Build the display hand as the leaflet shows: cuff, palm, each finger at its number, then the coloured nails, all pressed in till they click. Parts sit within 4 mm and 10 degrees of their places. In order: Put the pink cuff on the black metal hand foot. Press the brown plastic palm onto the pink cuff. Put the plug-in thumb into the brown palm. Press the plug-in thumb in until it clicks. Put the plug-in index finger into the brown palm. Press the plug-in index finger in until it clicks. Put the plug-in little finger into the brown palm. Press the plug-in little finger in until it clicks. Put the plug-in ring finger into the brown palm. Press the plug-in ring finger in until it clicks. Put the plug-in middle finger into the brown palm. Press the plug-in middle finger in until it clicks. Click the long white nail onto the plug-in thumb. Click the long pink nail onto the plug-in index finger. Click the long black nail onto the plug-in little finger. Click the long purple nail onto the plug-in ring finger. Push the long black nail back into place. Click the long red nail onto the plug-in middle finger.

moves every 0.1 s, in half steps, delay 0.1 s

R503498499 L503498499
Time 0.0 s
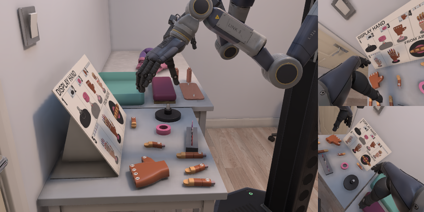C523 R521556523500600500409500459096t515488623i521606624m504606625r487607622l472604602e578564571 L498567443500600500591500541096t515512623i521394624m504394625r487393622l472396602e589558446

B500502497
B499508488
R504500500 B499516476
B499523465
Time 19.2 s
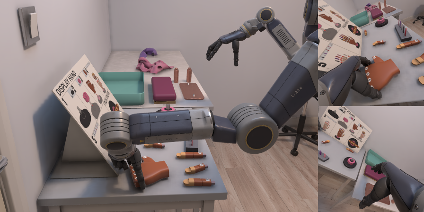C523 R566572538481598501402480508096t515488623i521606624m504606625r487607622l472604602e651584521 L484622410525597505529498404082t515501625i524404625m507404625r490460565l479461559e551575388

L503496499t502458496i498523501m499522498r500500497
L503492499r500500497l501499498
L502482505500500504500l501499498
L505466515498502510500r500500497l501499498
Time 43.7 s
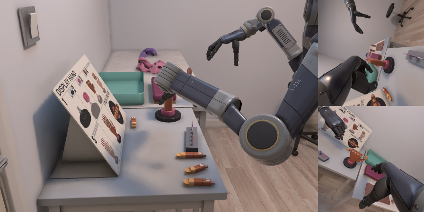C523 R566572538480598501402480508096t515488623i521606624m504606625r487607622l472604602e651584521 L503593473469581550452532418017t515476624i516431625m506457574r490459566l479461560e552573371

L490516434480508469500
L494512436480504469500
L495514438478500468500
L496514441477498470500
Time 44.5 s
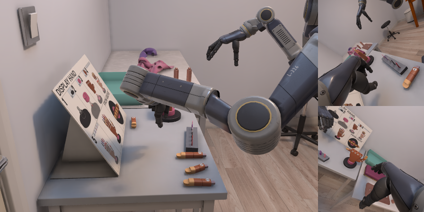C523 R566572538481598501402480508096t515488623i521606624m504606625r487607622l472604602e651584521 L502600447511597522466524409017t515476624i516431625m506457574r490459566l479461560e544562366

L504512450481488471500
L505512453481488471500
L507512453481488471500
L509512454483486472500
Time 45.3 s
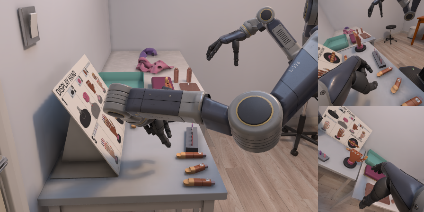C523 R566572537481598501402480508096t515488623i521606624m504606625r487607622l472604602e651584521 L507605425551586504496507400017t515476624i516431625m506457574r490459566l479461560e544560362

L527518446489486477500
L535522436491488484500
L539528431495492490500
L539534431
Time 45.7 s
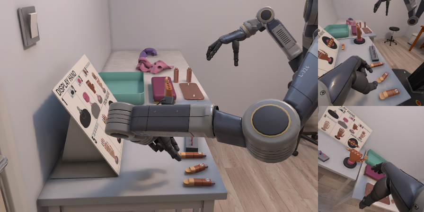C523 R566572537481598501402480508096t515488623i521606624m504606625r487607622l472604602e651584521 L513610412561579504506500400017t515476624i516431625m506457574r490459566l479461560e551563355

L528528447
L516520468
L507510486
L504504495
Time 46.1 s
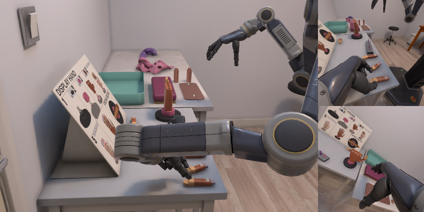C523 R566572537481598501402481508096t515488623i521606624m504606625r487607622l472604602e651584521 L517615403562579504506501400017t515476624i516431625m506457574r490459566l479461560e556565352

hold
hold
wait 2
L501498503
hold
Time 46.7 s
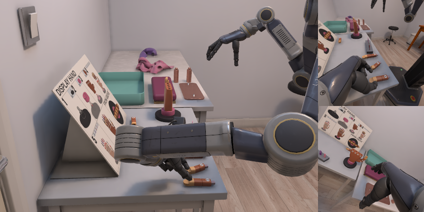C523 R566572537481598501402481508096t515488623i521606624m504606625r487607622l472604602e651584521 L517615403562579504506501400017t515476624i516431625m506457574r490459566l479461560e556565352

hold
hold
L502506501
L502516501
L502522501497500501500
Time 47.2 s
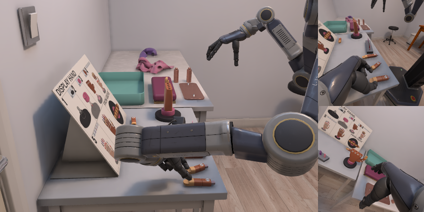C523 R566572537481598501402480508096t515488623i521606624m504606625r487607622l472604602e651584521 L517616404562579504505501400017t515476624i516431625m506457574r490459566l479461560e556566353

L502524501
L502522501e494498504
L502518501
L502514501
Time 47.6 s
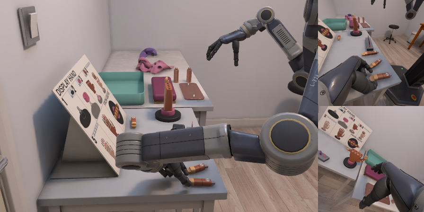C523 R566572537481598501402481508096t515488623i521606624m504606625r487607622l472604602e651584521 L517621404561579503505499400017t515476624i516431625m506457574r490459566l479461560e555566354

L502510501
hold
hold
hold
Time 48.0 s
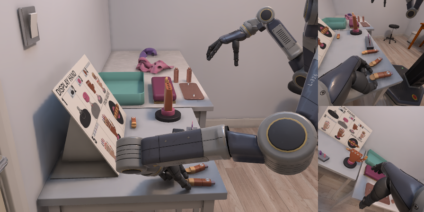C523 R566572537481598501402480508096t515488623i521606624m504606625r487607622l472604602e651584521 L517623404561579503505499400017t515476624i516431625m506457574r490459566l479461560e555566354

Lt500495500i500503500
hold
Li500503500
Lt500496500i500504500
Lt500496500
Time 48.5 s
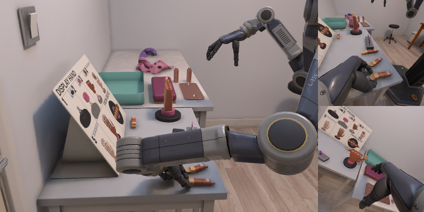C523 R566572537481598501402481508096t515488623i521606624m504606625r487607622l472604602e651584521 L517623404561579503506499400010t515470624i516434625m506457574r490459566l479461560e555566354

Li500504500
Lt500496500i500504500
Lt500499500i499500500
Lt500495499i500504499m500500499r500500499l500500499
Lt500491497i501508497m500500497r500500497l501500497
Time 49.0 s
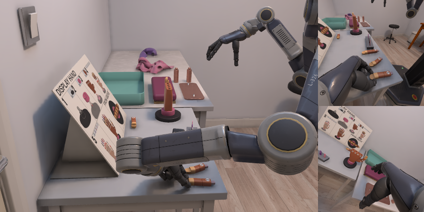C523 R566572537481598501402481508096t515488623i521606624m504606625r487607622l472604602e651584521 L517623404561579503506499400006t515468625i515436626m506457574r490459566l479461560e555566354

Lt501490497i502511497
Lt501489497i502511497m500500497r500500497
L502498501m500500497r500500497l501500498
L502494501m500500497l501500498
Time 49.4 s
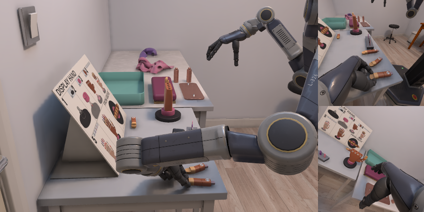C523 R566572537481598501402481508096t515488623i521606624m504606625r487607622l472604602e651584521 L517623404561579503506499400005t515467624i516438625m506457571r490459562l479461557e555566354

L504482508501500503500m500500497r500500497l500500498
L503466520501500509500m500500497l500500498
L503456544499500519500m500500497r500499497l500500498
L505448566498500527500
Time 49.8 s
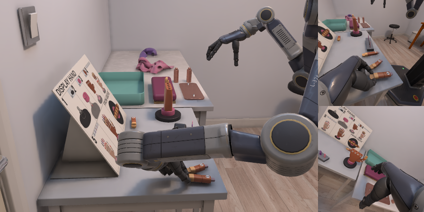C523 R566572537481598501402481508096t515488623i521606624m504606625r487607622l472604602e651584521 L517618407557582503505500400005t515467624i516438625m506456567r490460559l479461554e557567352

L506444581497500531500m500500497r500499498l500499498e507502494
L505444589498500533500e496496499
L504446593497500535500
L505448594497500535500m500499499r500499499l500499499
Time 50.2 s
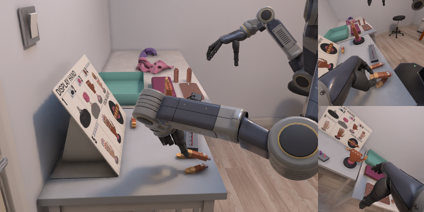C523 R566572537481598501402481508096t515488623i521606624m504606625r487607622l472604602e651584521 L517607426536593501505499400005t515467624i516438625m506456564r490459557l478460552e557567352

L505450594500500534500
L505452594500500534500e465486525
L505454594499500536500e456480531
L505454596499500536500e450476541
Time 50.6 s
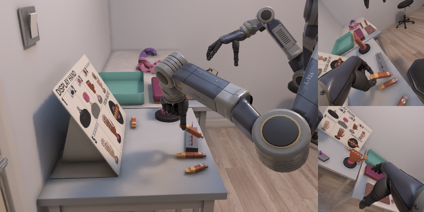C523 R566572538481598501402481508096t515488623i521606624m504606625r487607622l472604602e651584521 L517597447510600500505499400005t515467624i516438625m506456563r490458557l478459551e549563358

L505454596499498536500
L503456595499498536500
L503458595497500535500
L503458595497500535500
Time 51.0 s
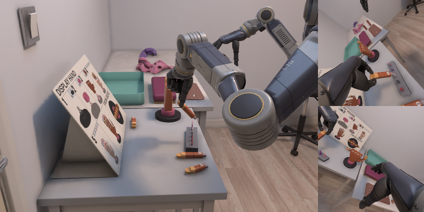C523 R566572538481598501402481508096t515488623i521606624m504606625r487607622l472604602e651584521 L517587468483598499506500400005t515467624i516438625m506455563r490458557l478459551e538557373

L501460594499500536500
L501462594499500536500e468460591
L498462596499500536500e475456595
L497464595497500537500e486460601
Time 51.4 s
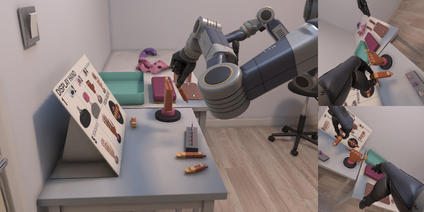C523 R566572538481598501402481508096t515488623i521606624m504606625r487607622l472604602e651584521 L517578490457590498506500400005t515467624i516438625m506455563r490458557l478459551e531548393

L494470596497500537500e496464601
L491474597499500536500e507468601
L487480591499500536500e514470593
L480492582498500533500
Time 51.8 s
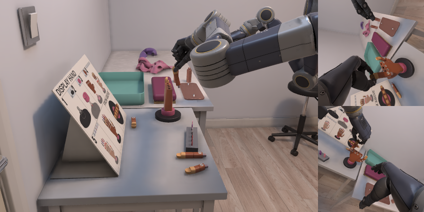C523 R566572538481598501402481508096t515488623i521606624m504606625r487607622l472604602e651584521 L515571512435576497506500400005t515467624i516438625m506455563r490458557l478459551e532541415

L479502563498500527500
L482510536499500519500
L486510514498500512500
hold
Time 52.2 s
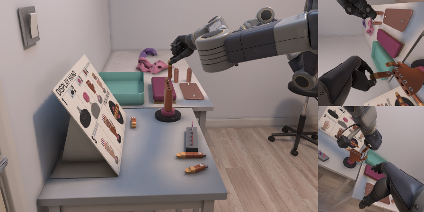C523 R566572538481598501402480508096t515488623i521606624m504606625r487607622l472604602e651584521 L511571525422563496506500400005t515467624i516438625m506455563r490458557l478459551e536539425

hold
hold
hold
hold
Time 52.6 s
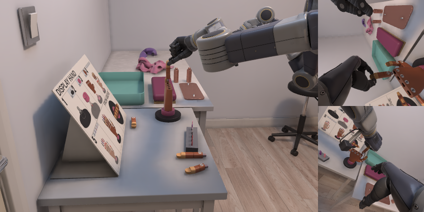C523 R566572538480598501402480508096t515488623i521606624m504606625r487607622l472604602e651584521 L510571525421562496505500400005t515467624i516438625m506455563r490458557l478459551e536539425

hold
L500500496
hold
L500500496
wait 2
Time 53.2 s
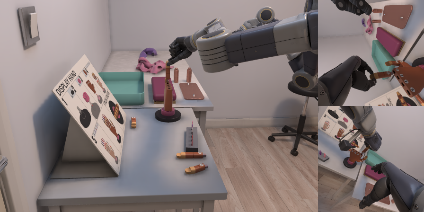C523 R566572538481598501402480508096t515488623i521606624m504606625r487607622l472604602e651584521 L510571525422562495506500400005t515467624i516438625m506455563r490458557l478459551e536539424

L503500497506496500500
L504504495510494502500
L502506494
L501508496
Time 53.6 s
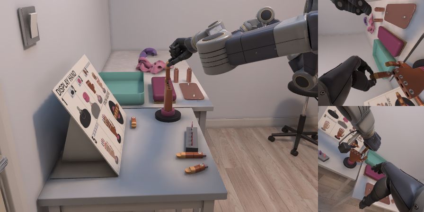C523 R566572538481598501402480508096t515488623i521606624m504606625r487607622l472604602e651584521 L510572524421562496508504400005t515467624i516438625m506455563r490458557l478459551e536541424

L501510498502500501500
L503510499
L501506496
L501504496
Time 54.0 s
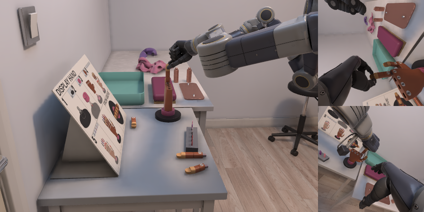C523 R566572538481598501402480508096t515488623i521606624m504606625r487607622l472604602e651584521 L510575524421561496508505400005t515467624i516438625m506455563r490458557l478459551e537542423

hold
Lt502489497r500499499l500499500
L503498499
hold
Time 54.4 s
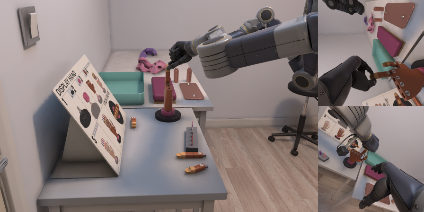C523 R566572538481598501402480508096t515488623i521606624m504606625r487607622l472604602e651584521 L510575524421561496508505400005t516467624i516438625m506455563r490457556l478458551e537543423

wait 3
L501496498
hold
hold
L503498497
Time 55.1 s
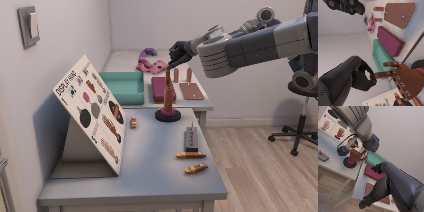C523 R566572538481598501402480508096t515488623i521606624m504606625r487607622l472604602e651584521 L510575525421561496508505400005t516467624i516438625m506455563r490457556l478458551e537543423

hold
Lt501495499i501505499
Lt499500500i500501500
L501496498t500501500i500499500
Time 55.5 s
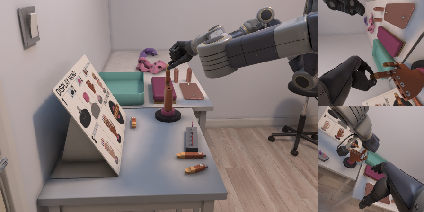C523 R566572538481598501402480508096t515488623i521606624m504606625r487607622l472604602e651584521 L510575524421561496508505400006t516467624i516437625m506455563r490457556l478458551e537543423

Lt500503500i500497500
L501490496
L501484496
L500480494t500502500i499500500m500501504r500501502l500501501
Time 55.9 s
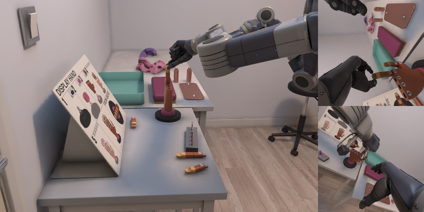C523 R566572538481598501402480508096t515488623i521606624m504606625r487607622l472604602e651584521 L510573524421561497508505400010t515470625i516434626m506455563r490457556l478458551e537542423

L501480485t500502500m500501507r500502506l501502505
L500486478m500502507r500501504l500501503e490492486
L497496473m500500504r500503504l501502505
L498508478m500500502r500502504l501501504
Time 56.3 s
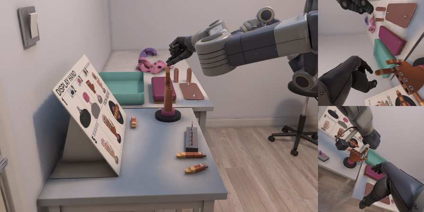C523 R566572538480598501402480508096t515488623i521606624m504606625r487607622l472604602e651584521 L509570521421561497508505400011t515472625i515434626m507457570r490459561l478460555e535541420

L500516489m500500502l501501504
L501520496m500500502
L503522499m500500502r500500502
L503528497m500500502r500499501l500500501
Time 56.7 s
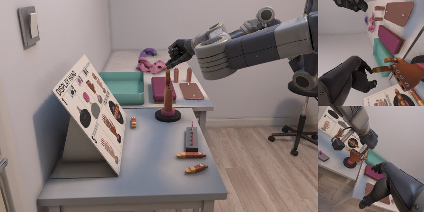C523 R567572538480598501402480508096t515488623i521606624m504606625r487607622l472604602e651583521 L509573520420561497508506401011t515472625i515433626m507457572r490461564l479461559e535543419

L501532496m500499502r500499501
L500532496
hold
L500530496i501504500
